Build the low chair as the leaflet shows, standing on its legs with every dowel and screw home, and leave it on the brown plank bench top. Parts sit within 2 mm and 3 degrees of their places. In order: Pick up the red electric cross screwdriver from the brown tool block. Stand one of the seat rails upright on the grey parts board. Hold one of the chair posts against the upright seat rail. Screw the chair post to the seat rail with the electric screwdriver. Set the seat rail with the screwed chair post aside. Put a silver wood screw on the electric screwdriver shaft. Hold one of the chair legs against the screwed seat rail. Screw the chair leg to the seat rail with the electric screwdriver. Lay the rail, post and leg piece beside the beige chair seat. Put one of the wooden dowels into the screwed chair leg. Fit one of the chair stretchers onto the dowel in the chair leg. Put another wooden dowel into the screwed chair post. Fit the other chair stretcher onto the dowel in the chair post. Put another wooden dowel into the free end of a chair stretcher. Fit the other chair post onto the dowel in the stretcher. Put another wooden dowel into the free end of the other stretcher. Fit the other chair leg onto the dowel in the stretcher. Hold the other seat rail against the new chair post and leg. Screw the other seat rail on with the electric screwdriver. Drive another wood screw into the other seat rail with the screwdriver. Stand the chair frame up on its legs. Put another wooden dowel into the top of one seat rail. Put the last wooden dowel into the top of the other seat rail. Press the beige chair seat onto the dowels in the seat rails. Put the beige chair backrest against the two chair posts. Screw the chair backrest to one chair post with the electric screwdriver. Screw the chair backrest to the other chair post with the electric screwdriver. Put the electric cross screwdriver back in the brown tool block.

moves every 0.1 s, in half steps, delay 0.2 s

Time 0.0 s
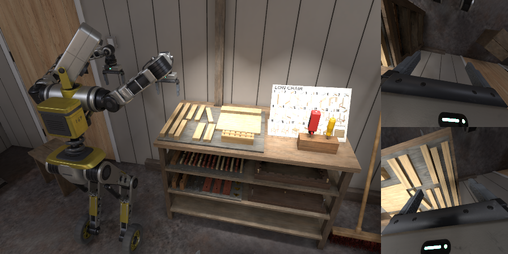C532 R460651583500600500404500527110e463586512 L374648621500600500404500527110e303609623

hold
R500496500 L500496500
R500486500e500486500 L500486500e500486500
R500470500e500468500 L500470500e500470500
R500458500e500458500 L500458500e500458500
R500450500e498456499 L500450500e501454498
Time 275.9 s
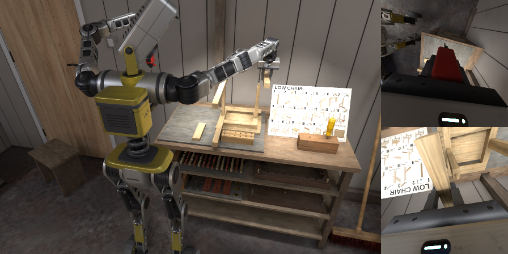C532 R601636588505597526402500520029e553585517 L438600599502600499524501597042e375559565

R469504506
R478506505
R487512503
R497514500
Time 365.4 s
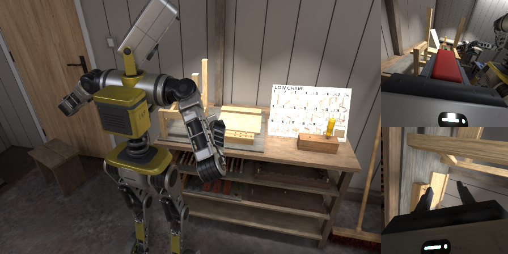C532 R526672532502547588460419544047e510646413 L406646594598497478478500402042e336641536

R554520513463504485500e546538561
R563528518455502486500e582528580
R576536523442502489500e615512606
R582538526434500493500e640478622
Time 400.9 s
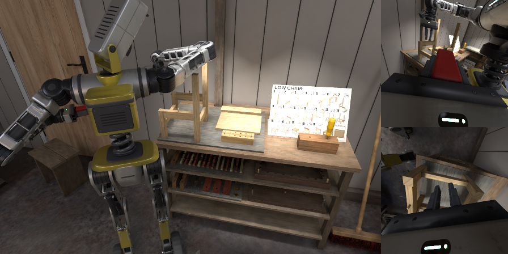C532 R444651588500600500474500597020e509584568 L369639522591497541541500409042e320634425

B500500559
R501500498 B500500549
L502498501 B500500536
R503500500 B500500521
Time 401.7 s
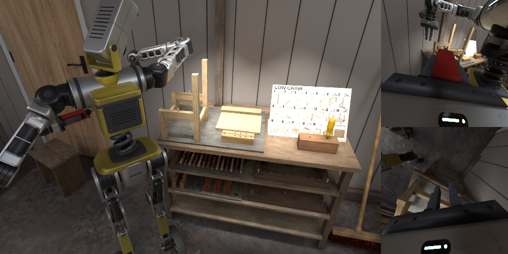C532 R417651592500600500451500587020e488584585 L360639509578497563563500422042e336635404

B463499519
B455499524
R500498500 B447499527
B442499529
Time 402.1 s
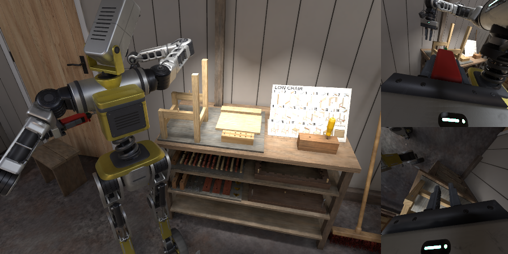C532 R419651580500600500447500585020e490585576 L366639495575497566566500425042e348635387

B438498532
B435498533
B434498534
R501500498 B434498533
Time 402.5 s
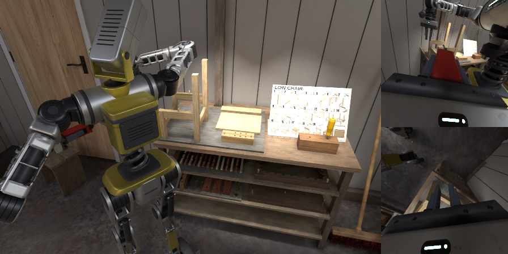C532 R423651558500600500439500579020e495584559 L379639468568497573573500432042e372634357

B437498532
B441498530
B447498527
B454499524
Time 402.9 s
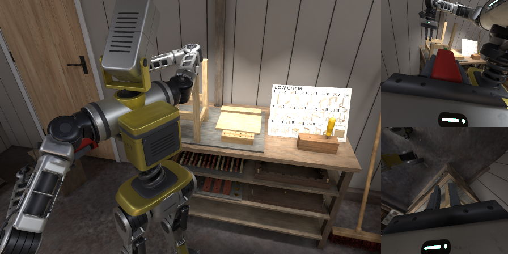C532 R431650533500600500431500573020e502584543 L396639439561497579579501439042e400634330

B462499520
B471500515
B480500510
B491500505
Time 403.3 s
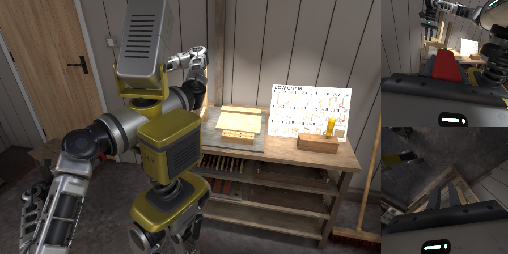C532 R437650518500600500426500568020e507584533 L409639422555497583583501445042e418634314

B498500497
B501500487
R502500501 B500500476
B500500465
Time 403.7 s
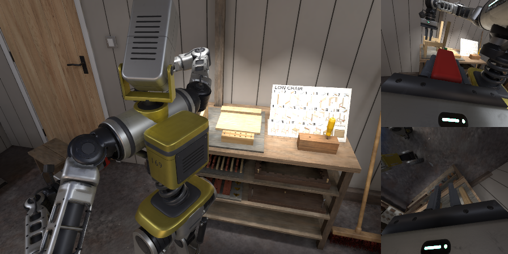C532 R439651515500600500426500567020e510584532 L411639419555497584584500445042e419635313

R503500500 B499500455
B499500446
R502500501 B500500439
R503500500500502500500 L502498501 B500500432
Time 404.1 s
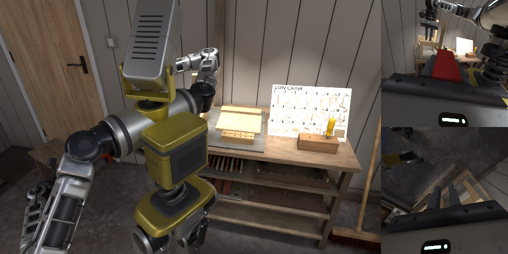C532 R452651519500600500435500576020e526585526 L413639426564497577577500436042e407635321

B500500427
B500500425
B500500424
B500500424
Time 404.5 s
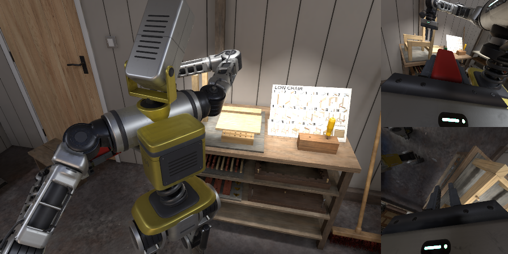C532 R477651521500600500453500588020e551585511 L418639439579497561561500421042e389635338

B500500426
B500500430
B500500436
B500500443
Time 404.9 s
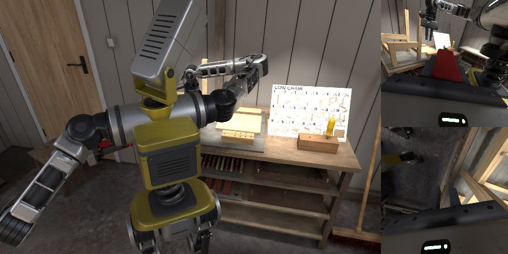C532 R502651517500600500475500597020e572585491 L427639451591497541541500409042e375635359

B500500451
B500500460
R499500502 B500500471
L498500499 B500500482
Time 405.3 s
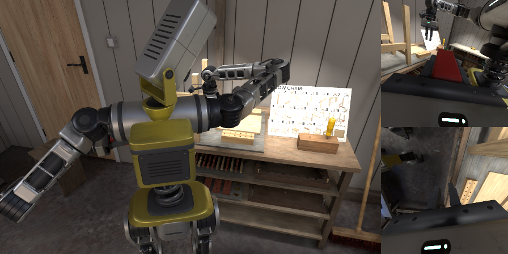C532 R520651511500600500491500600020e583585475 L434639458597497525525500403042e368635375

B501500492
R497500500500498500500 B507500493
B519500486
B533499476
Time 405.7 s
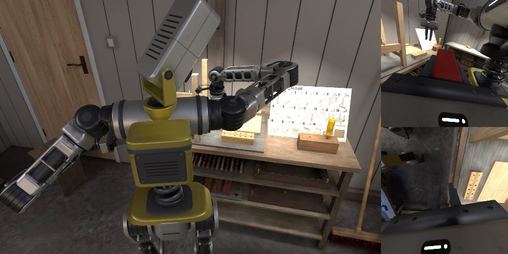C532 R525651509500600500496500600020e585585472 L437639460598497521521500402042e367635380

R502502504 B544498467
B553498459
R503500500 B558498455
B560498454
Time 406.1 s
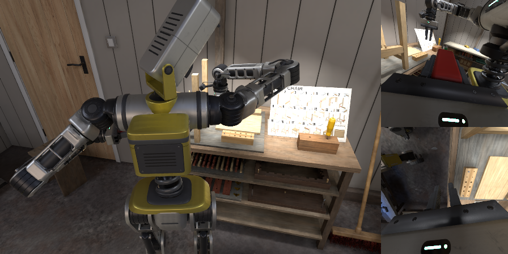C532 R532651520500600500503500600020e591585479 L441639479599497513513500401042e365635408

B559497455
B554498458
B546498464
B536499472
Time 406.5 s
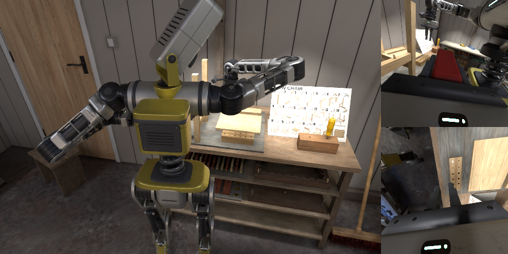C532 R548651537500600500517500598020e600585488 L451639509600497498498500400042e366635450

B524499481
B511500491
R497498497
hold
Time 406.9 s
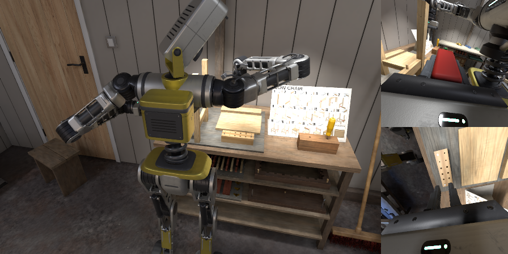C532 R558651545500600500525500597020e604585491 L459639525600497491491500400042e368635468

hold
hold
hold
hold
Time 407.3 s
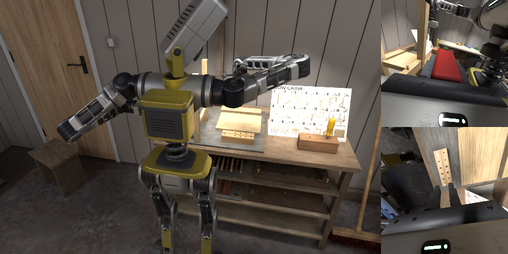C532 R557651545500600500525500597020e604585491 L459639525600497491491500400042e368635467

R500514500
R501534498
R504560498
R504580498
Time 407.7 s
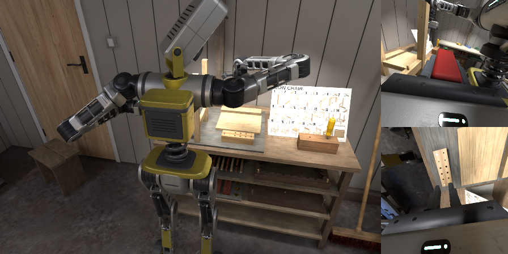C532 R557653545500600500525500597020e604586492 L459639525600497491491500400042e368635467

R504580498
R503566500500500500524
R501544498
R501526498500500500540
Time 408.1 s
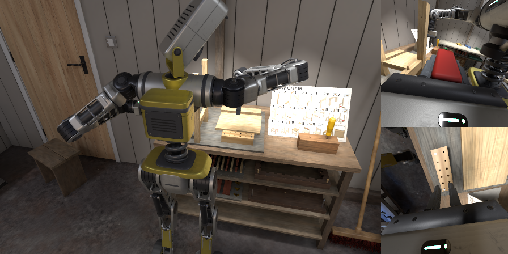C532 R558669545500600500525500597020e604593494 L459639525600497491491500400042e368635467

R501518498500500500530
R500518500e498498506
R501532498
R503548500
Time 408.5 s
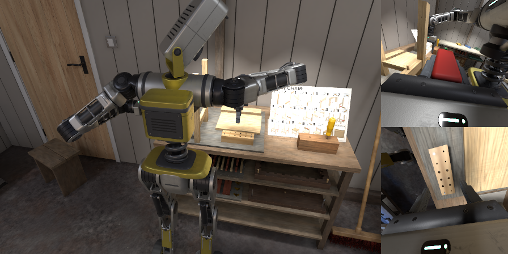C532 R558675545500600499525501597074e603594495 L459639525600497491491500400042e368634467

R504570498
R504580498
R503566497
R501540498503502500500
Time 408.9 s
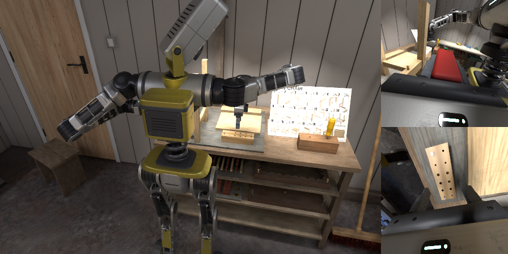C532 R559688544500600499525501597074e602600498 L459639525600497491491500400042e368634467

R500518500
R500506500500500500500
hold
hold
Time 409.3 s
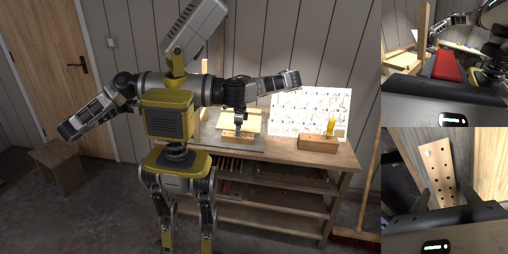C532 R559696544500600500526500597074e601603499 L459639525600497491491500400042e368634467

hold
R500510500
R501524498
R503536497
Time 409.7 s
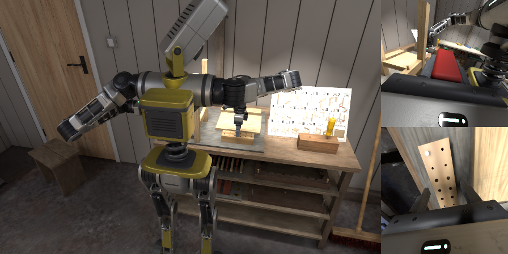C532 R559697544500600500526500597074e601604500 L459639525600497491491500400042e368634467

R501540498
R500538500
R500530500
R501516498
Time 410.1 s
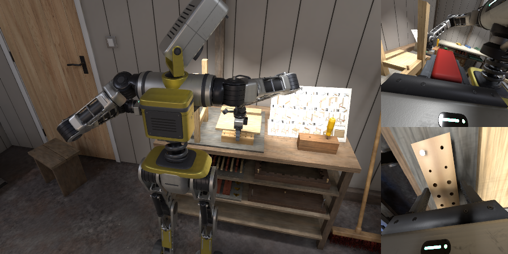C532 R559705544500600500526500597074e599608501 L459639525600497491491500400042e368634467

hold
hold
R500500500500498500460
R500500500500498500460
R500500500500500500460
